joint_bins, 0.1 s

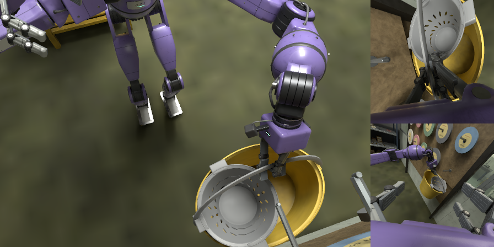R joints 55 84 50 127 -63 80 12, 398 -197 1379, 62 72 -32, 78 -61 13, 128. L joints 103 61 -41 80 -108 84 -53, 791 178 1117, 51 -18 -84, -86 -3 -51, 0. Torso joints 398. Camera 874 -89 1872, -35 12 -93, 31 95 0

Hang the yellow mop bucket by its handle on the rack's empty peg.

128 128 128 128 128 128 128 255 133 128 129 121 130 128 119 0 128
